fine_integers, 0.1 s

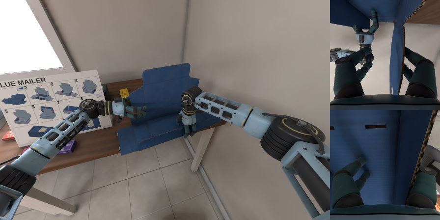R 556 -69 794, 4 2 -100, -90 -42 -4, 71, tips 19 -47 131, 19 40 131, -19 40 131, -19 -44 130. L 575 143 926, 36 -92 -16, 93 37 -3, 60, tips 19 39 131, 19 -38 131, -19 -38 131, -19 38 131. Base. Head 4 42. Camera 132 7 1309, 74 5 -67, 7 -100 0
55599,-6906,79386,-26206,16650,-365,7086,1866,-4660,13067,1857,4046,13092,-1857,3979,13085,-1857,-4398,13030,57549,14335,92643,10021,15209,-8917,6016,1887,3881,13089,1857,-3755,13108,-1857,-3752,13093,-1857,3766,13099,0,0,0,702,7368

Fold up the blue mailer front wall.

55420,-7034,78156,-26534,16844,31,6755,1866,-4321,13155,1857,4080,13093,-1857,3951,13092,-1857,-4107,13119,59548,15149,92802,8553,15747,-9682,5373,1887,3981,13089,1857,-3955,13108,-1857,-3952,13093,-1857,3966,13099,-3,-2,2,695,7371
